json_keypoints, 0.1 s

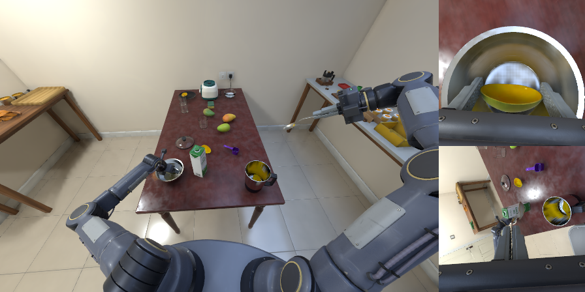R 560 -316 1265, 28 74 -61, -24 -57 -79, 2. L 567 379 786, 40 -7 -91, -16 -99 0, 88. Base. Head 6 46. Camera 54 8 1583, 69 7 -72, 10 -100 0
{"right": {"points": [526.9, -404.9, 1338.2, 563.2, -310.1, 1273.3, 557.8, -322.6, 1255.8]}, "left": {"points": [519.2, 386.7, 895.8, 558.4, 325.3, 786.1, 575.8, 432.3, 786.0]}, "base": [0.0, 0.0, 0.000], "head": [0.098, 0.801]}

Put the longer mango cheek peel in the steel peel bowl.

{"right": {"points": [526.7, -405.0, 1338.4, 562.8, -310.7, 1272.7, 558.0, -322.1, 1256.8]}, "left": {"points": [519.0, 386.7, 894.9, 556.7, 316.0, 785.2, 577.2, 441.7, 785.1]}, "base": [0.0, 0.1, 0.000], "head": [0.096, 0.800]}
